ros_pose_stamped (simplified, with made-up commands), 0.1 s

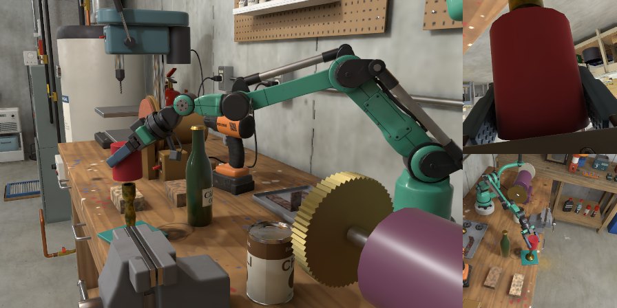R 571 -31 176, 79 -4 -62, 5 100 0, 58. Camera 207 738 376, 17 -96 -23, -98 -18 0
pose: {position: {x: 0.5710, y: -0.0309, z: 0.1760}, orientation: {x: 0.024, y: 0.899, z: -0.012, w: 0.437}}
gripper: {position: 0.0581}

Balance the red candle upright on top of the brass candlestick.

pose: {position: {x: 0.5710, y: -0.0309, z: 0.1685}, orientation: {x: 0.024, y: 0.899, z: -0.012, w: 0.437}}
gripper: {position: 0.0481}
